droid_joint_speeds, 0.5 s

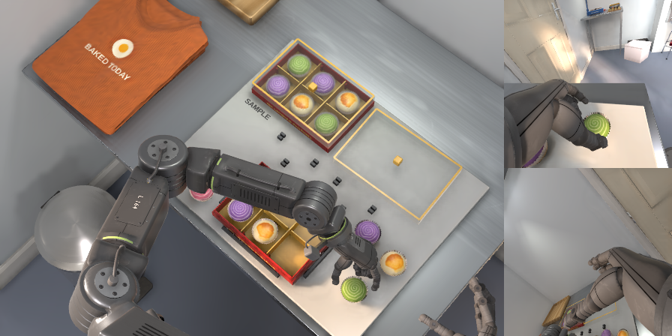R joints 28 29 -5 119 77 -53 67, 518 -109 1135, 2 100 -3, 100 -2 5, 81, tips 13 -10 103, 18 89 104, 3 90 105, -11 90 102, -24 88 86. L joints 59 44 -71 104 86 -50 14, 473 44 872, -32 -32 -89, -71 70 1, 42, tips 12 -2 105, 13 -76 105, 5 -37 62, -9 -34 55, -19 -34 49. Torso joints 683. Camera 155 -202 2333, 18 35 -92, 82 -57 -5

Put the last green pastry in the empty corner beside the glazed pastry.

[0.00, 0.00, 0.00, 0.00, 0.00, 0.00, 0.00, 0.00, 0.000, 0.000, 0.000, 0.000, 0.000, 0.000, 0.000, 0.000, 0.000, 0.000, 0.000, 0.000, 0.000, 0.000, 0.000, -0.09, -0.02, -0.02, -0.07, -0.03, 0.07, -0.08, 0.49, 0.000, 0.000, 0.000, 0.000, 0.000, 0.000, 0.000, 0.000, 0.000, 0.000, 0.000, 0.000, 0.000, 0.000, 0.000, 0.000]
